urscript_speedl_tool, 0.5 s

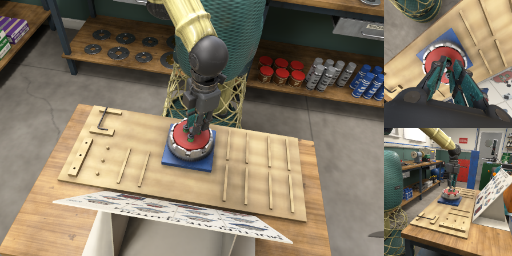R 64 617 513, -1 100 0, 51 0 -86, 18. Camera 752, 6 78 63, 100 -8 0

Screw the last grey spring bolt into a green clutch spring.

speedl(in_tool([0.009, 0.016, 0.001, 0.00, 0.00, -2.11]), a=5)
rq_move(214)
